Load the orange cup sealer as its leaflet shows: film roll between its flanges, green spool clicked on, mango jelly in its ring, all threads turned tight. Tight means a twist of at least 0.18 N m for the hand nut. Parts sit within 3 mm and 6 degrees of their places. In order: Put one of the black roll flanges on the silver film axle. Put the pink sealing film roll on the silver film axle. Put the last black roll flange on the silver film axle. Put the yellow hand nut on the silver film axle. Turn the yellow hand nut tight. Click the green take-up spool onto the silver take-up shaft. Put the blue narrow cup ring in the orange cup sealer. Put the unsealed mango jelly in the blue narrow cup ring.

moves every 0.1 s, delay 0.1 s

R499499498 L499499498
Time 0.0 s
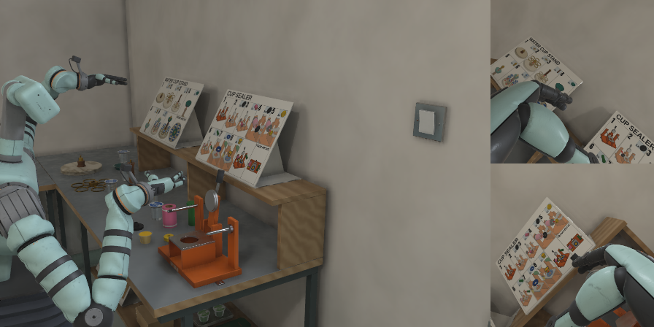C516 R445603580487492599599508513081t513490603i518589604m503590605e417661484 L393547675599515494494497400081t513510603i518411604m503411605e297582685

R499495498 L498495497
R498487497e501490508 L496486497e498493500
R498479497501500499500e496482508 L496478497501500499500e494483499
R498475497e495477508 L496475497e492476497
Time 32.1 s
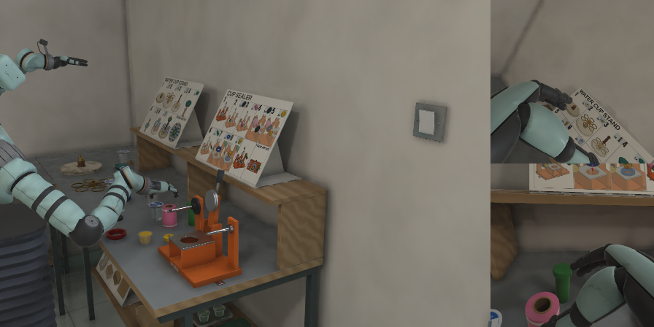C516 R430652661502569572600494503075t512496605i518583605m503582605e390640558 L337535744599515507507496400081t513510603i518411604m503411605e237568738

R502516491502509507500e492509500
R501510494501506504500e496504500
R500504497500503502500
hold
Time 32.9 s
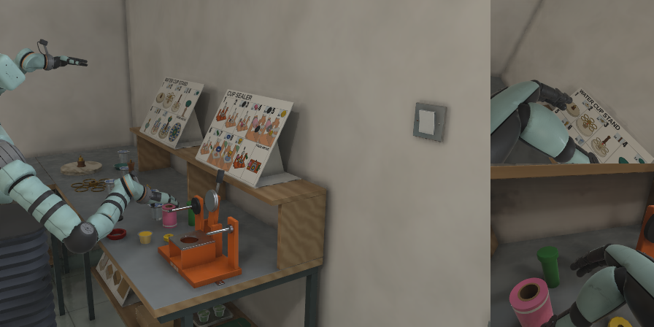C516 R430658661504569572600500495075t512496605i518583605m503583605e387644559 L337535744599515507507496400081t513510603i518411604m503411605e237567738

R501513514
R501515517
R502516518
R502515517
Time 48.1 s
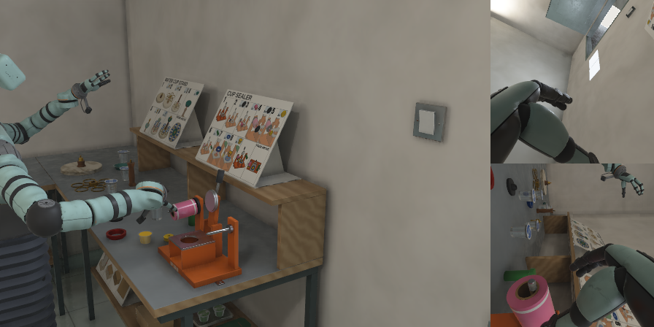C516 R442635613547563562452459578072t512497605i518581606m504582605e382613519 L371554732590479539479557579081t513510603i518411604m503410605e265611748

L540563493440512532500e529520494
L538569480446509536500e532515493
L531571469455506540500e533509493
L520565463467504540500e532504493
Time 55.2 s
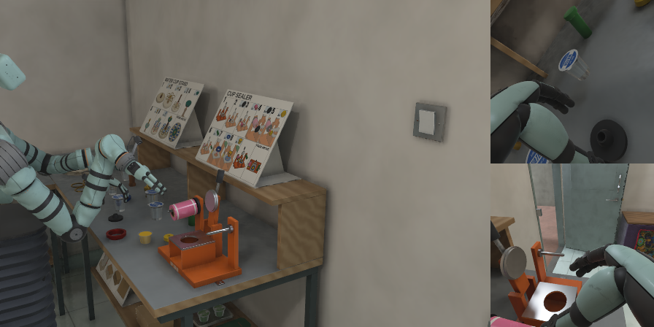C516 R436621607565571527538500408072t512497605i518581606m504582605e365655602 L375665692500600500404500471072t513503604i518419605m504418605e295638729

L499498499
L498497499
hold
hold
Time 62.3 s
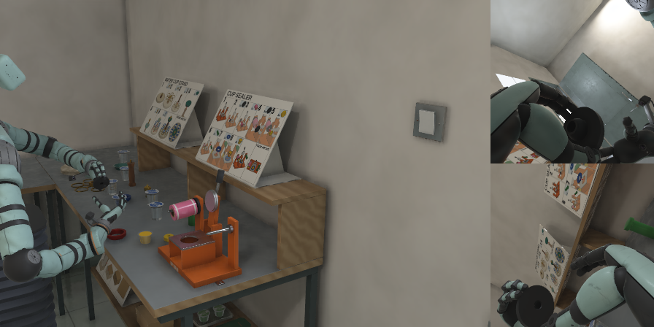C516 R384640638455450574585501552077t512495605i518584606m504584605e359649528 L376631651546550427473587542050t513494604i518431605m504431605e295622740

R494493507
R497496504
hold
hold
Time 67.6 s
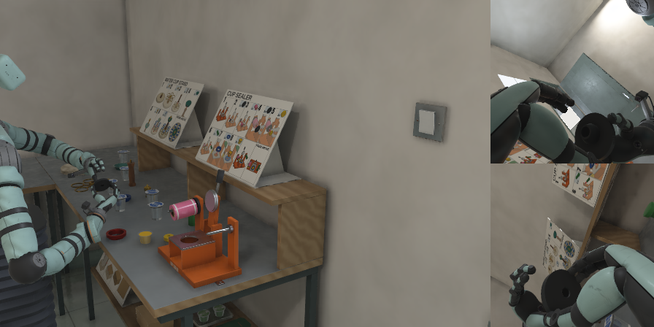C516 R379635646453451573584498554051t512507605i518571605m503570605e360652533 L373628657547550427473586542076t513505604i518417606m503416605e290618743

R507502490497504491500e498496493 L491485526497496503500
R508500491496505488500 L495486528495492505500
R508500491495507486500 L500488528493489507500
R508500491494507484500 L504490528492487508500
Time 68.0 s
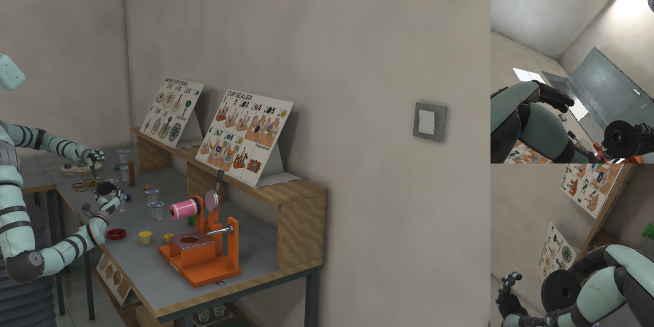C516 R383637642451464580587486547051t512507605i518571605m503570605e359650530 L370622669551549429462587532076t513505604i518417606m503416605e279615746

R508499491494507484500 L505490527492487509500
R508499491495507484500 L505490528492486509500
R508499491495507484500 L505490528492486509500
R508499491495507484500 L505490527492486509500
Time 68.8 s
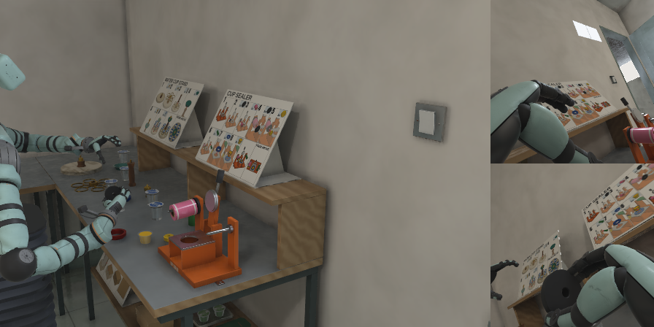C516 R392639635462500593580450533051t512507605i518571605m503570605e357646524 L375615695565548442434575489076t513505604i518417606m503416605e264620745

R507499492494507484500 L500494525492486508500
R508500492495507484500 L499495524492486508500
R508500492495507485500 L498496523492485509500
R507500492495507485500 L496497521492485509500e494508496
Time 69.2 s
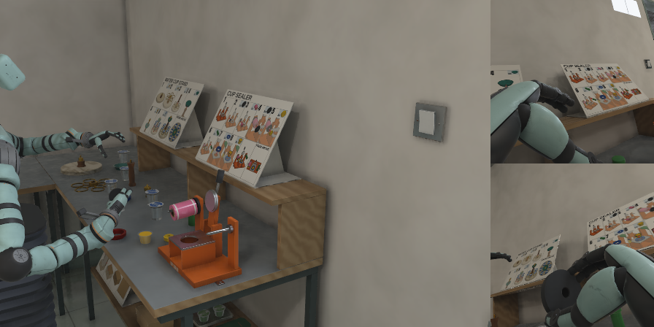C516 R396640632474516595569434530051t512507605i518571605m503570605e356645522 L375613706570550450430562465076t513505604i518417606m503416605e260625743

R507500491495507484500 L494498520492486509500e494505497
R507499491494507484500 L492499520493486509500e494505497
R506499492494507485500 L491501519493486509500e494504498
R506500492495507485500 L490502518492486509500e495502499
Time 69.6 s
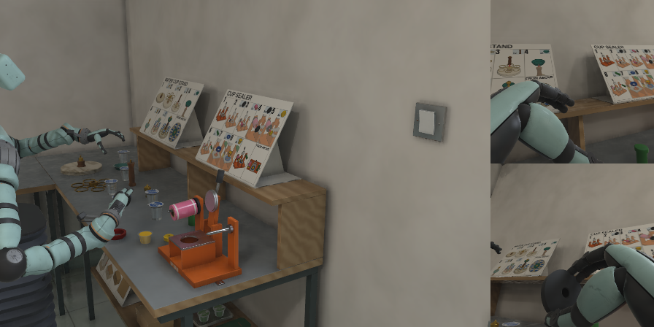C516 R400641629490528595554421529051t512507605i518571605m503570605e353644520 L371614715573555458432547443076t513505604i518417606m503416605e257626742

R507500493495508484500 L488503517492486509500e494499499
R507501493495508484500 L487504517492486509500e494497500
R507501492494507484500 L486505516493486509500e495495501
R507500492494507484500 L486505515493486509500
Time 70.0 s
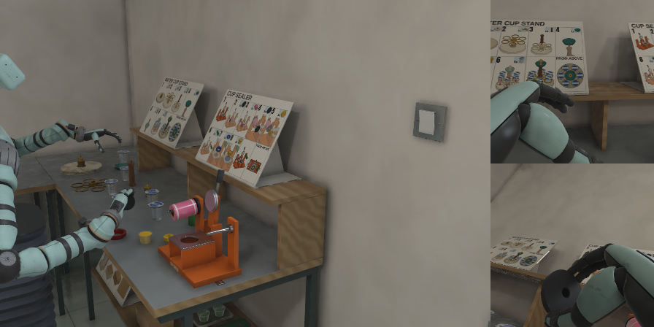C516 R404642625509536593536412530051t512507605i518571605m503570605e350646520 L366616723573560467441530425076t513505604i518417606m503416605e254625742

R507500492495507484500 L486505516492486509500
R507501492495507485500 L486506516492486510500
R507501492494507485500 L486505516493486510500
R506501492494507484500t499519498m502492499 L486504515493487509500
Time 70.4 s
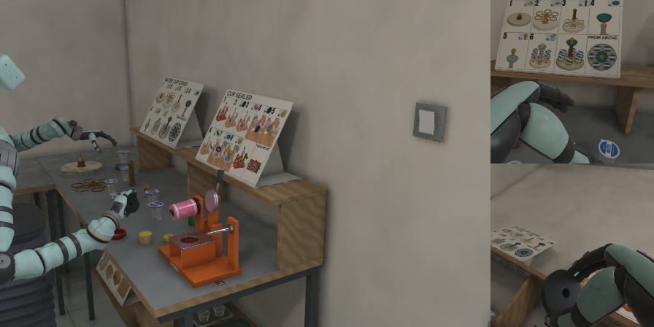C516 R409643622528538588517408535051t512507605i518571605m503570605e347647520 L359619731571566474456512411076t513505604i518417606m503416605e252620743

R506501493495507484500 L488503513493488508500
R507501493495507484500 L491502510495491506500
R508501492494508484500 L494501507497494504500
R507502492494508485500t502520498m500492499
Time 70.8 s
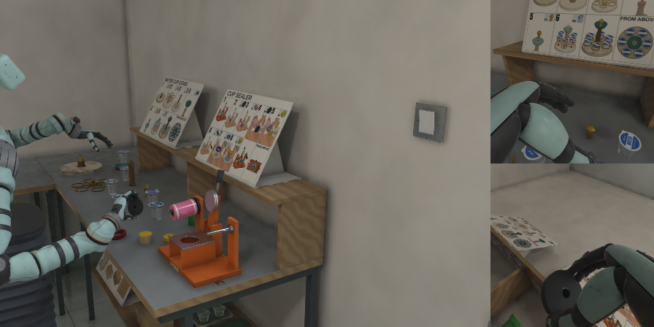C516 R413644619547536581498409541051t511507605i518570605m504570605e343650522 L355621736568570478469501405076t513505604i518417606m503416605e251616744

R507502492495507485500 L499499500500499501500
R507501493495507484500
R507501493494507484500
R507502492494507485500 L499498500
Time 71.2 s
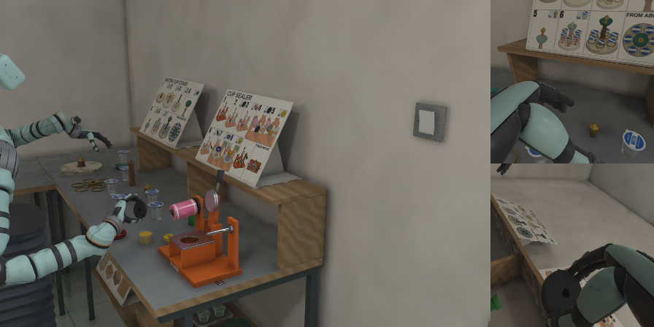C516 R418645615565527571480416550051t511507605i518570605m504570605e339653526 L355621736568570479470500405076t513505604i518417606m503416605e251616745

R507502492495507484500
R507502493495507484500t503520498
R508502493495508485500
R508502492494508484500
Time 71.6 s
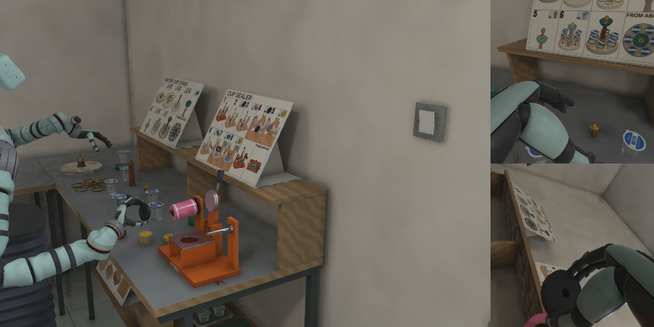C516 R421646612576516563468425558051t512507605i518570605m504570605e336657530 L355621736568570479470500405076t513505604i518417606m503416605e251615745

R508502492494507484500
R509502495495506486500
R511501497496506489500
R513500501498504493500
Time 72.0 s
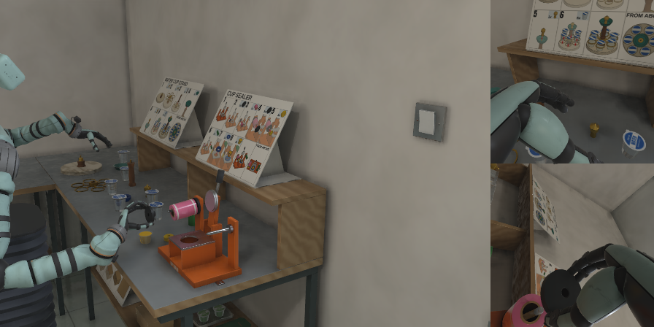C516 R426647610584502554459438567051t513507605i518570605m504570605e336660536 L355621736568570479470500405076t513505604i518417606m503416605e251615745

R514500505499502496500
R511499505
R507498504
hold
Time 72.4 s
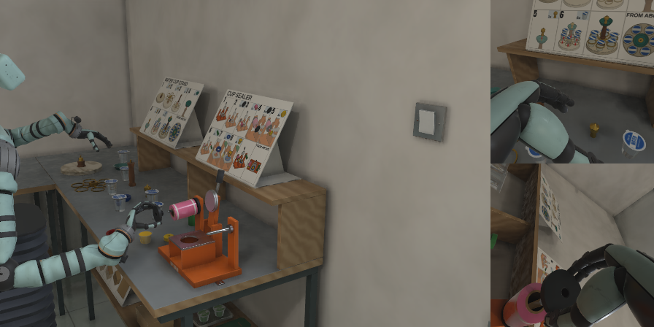C516 R431647612585500553458440568051t513507605i518570605m504570605e340661539 L355621736568570479470500405076t513505604i518417606m503416605e251615745

R500498500
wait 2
R500499500
R502499501
R504498503
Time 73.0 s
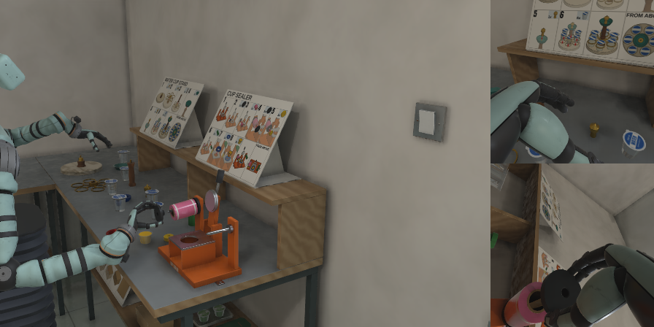C516 R432647612585500553458440568051t513507605i518570605m504570605e341661539 L355621736568570479470500405076t513505604i518417606m503416605e251615745

R505498504
R506498504
R507498503501500501500e507502507
R507498503
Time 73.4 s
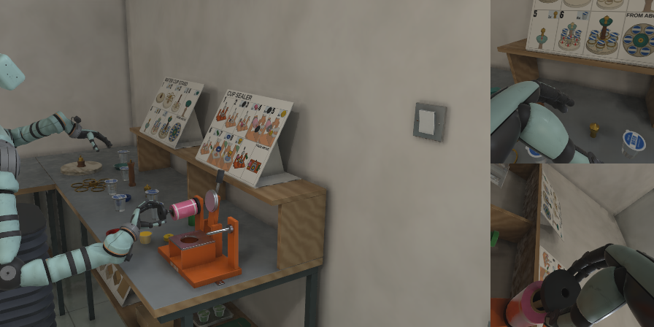C516 R435647614585500553458440568051t513507605i518570605m504570605e344662541 L355621736568570479470500405076t513505604i518417606m503416605e251615745

R507499504500500500500
R507499504
R507498504
R507498504
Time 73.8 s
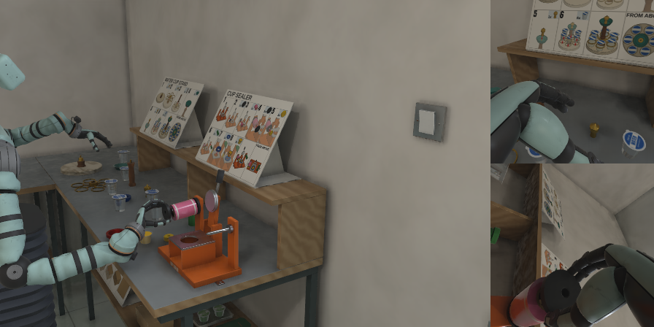C516 R438647616585500553458439568051t513507605i518570605m504570605e348662543 L355621736568570479470500405076t513505604i518417606m503416605e251615745

R507499504
R506499504
R505498503
R504498502
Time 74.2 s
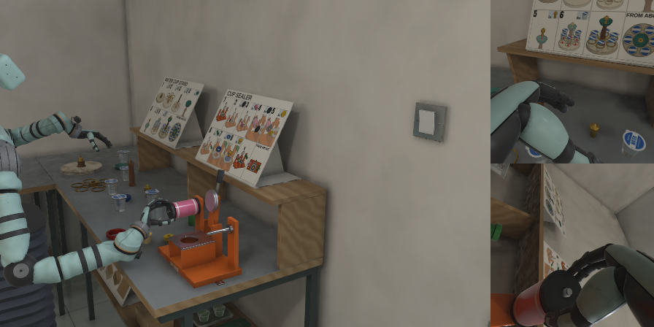C516 R441647618585500553458439568051t513507605i518570605m504570605e351662545 L355621736568570479470500405076t513505604i518417606m503416605e251615745

hold
R501499501
hold
hold
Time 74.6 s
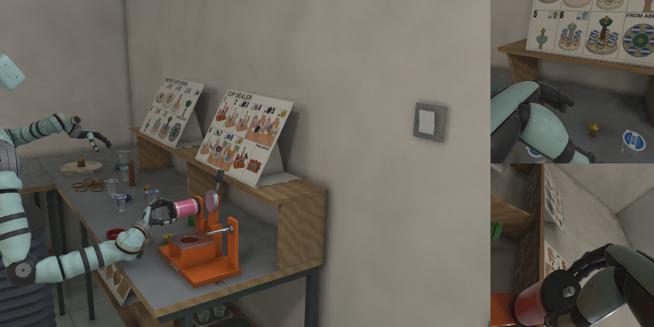C516 R442647619585500553458439568051t513507605i518570605m504570605e351662546 L355621736568570479470500405076t513505604i518417606m503416605e251615745

Rt500515498i499491499m500495499
Rt500505500i500497500m500498500
Rt500499500i500501500m500501500
Ri500501500
Rt501499500i500502500m500502500
Rt500498500i500503500m500503500
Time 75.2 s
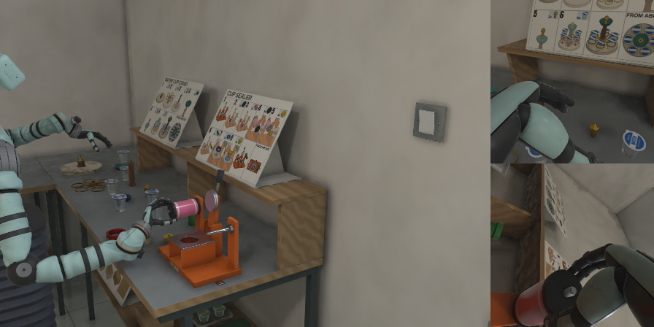C516 R442647619585500553458439568055t513504605i518572605m504572605e351662546 L355621736568570479470500405076t513505604i518417606m503416605e251615745

R499498499t500496500i500506500m500507500
Rt500496500m500505500
Rt500498500i500503500
hold
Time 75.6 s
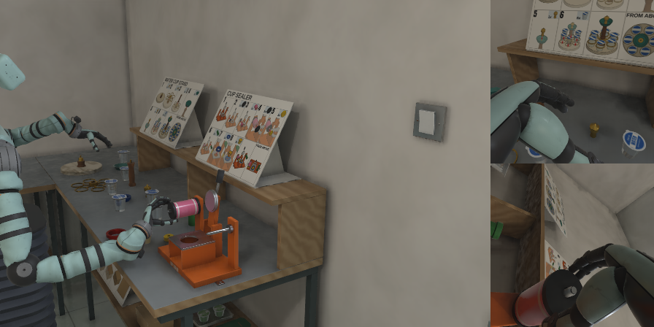C516 R442647619585500553458439568064t513501605i518578605m503577605e351662546 L355621736568570479470500405076t513505604i518417606m503416605e251615745

Rt500497500i500503500m500504500
R498498498t500494500i500506500m500507500
R495498497
R490499494m500503500
R485499491
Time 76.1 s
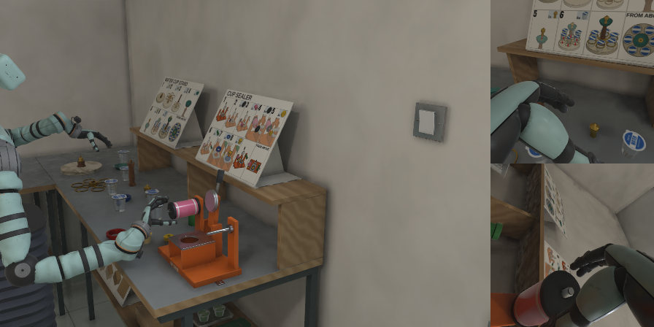C516 R440647618585500553458439568076t513495605i518584605m503584605e349662544 L355621736568570479470500405076t513505604i518417606m503416605e251615745

R482498489
R481498489
R485499491
R490499494
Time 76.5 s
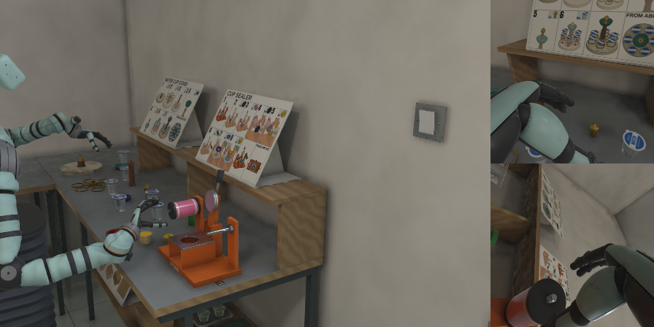C516 R433647613585500552459439568076t513495605i518584605m503584605e342662540 L355621736568570479470500405076t513505604i518417606m503416605e251615745

R495499497
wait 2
R499498499
hold
R498498500500500501500t500505500i500495500m500495500
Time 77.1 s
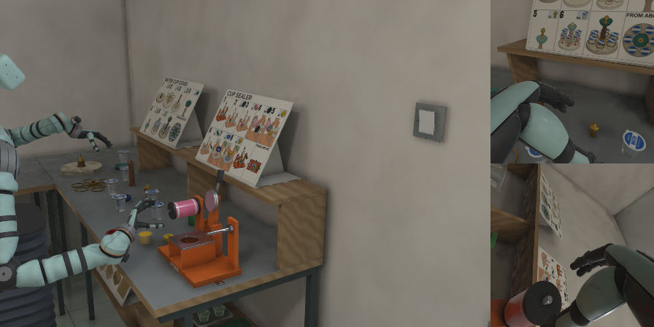C516 R432647612585500553458439568076t513495605i518584605m503584605e341662539 L355621736568570479470500405076t513505604i518417606m503416605e251615745

R497499501500502504500t500511500i500489500m500489500
R496499502499504507500t500511500i500489500m500489500
R493498503499505511500t500501500i500499500m500499500
R491498503499506514500t500508500i500495500m500497500
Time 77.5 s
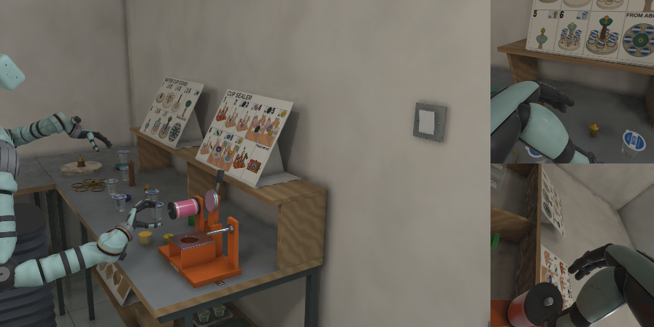C516 R430647613587511548469436570057t513505605i518573606m503574606e339660536 L355621736568570479470500405076t513505604i518417606m503416605e251615745

R490497504499507516500t500502500i500498500
R490497504499507517500t500504500i500497500
R490497504499507516500t500498500i500501500
R491497504499507516500t500502500i500497500m500498500
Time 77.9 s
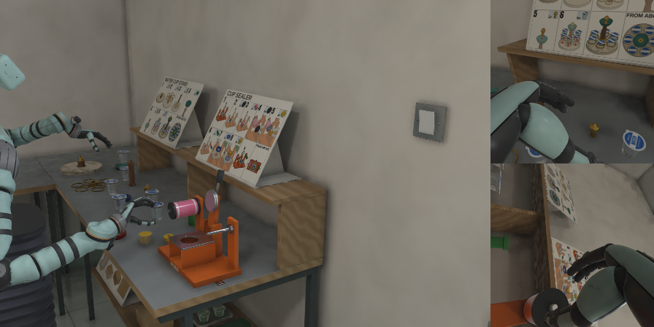C516 R426647615586533538493433574051t513508605i518571606m503572606e344651524 L355621736568570479470500405076t513505604i518417606m503416605e251615745

R492498505499508516500t500510499i500493499m500496499
R493499505499508517500t500499500i500500499m500499500
R495500506499507517500t500497500i500503500m500502500
R497501507498507516500
